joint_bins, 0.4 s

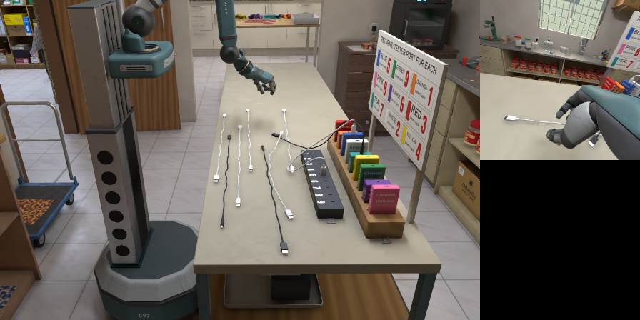R joints -10 44 132 -42 42, 531 118 138, 19 45 -87, 92 -38 1, 14, tips 15 27 124, 15 67 125, 7 43 75. Torso joints 800. Base. Camera 452 -1497 639, -2 89 -45, 100 2 -1

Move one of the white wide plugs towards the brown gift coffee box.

111 164 66 164 103 37 128 128 128 128 128 128 128 128 128 128 128 128 128
